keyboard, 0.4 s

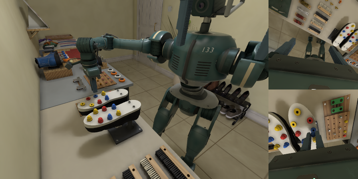R -195 331 549, 1 100 0, -53 1 85, 15. L 136 46 225, 0 100 0, -74 0 68, 110. Base. Camera 527, 0 52 86, 100 -1 0

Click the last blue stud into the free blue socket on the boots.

R> f14 x15
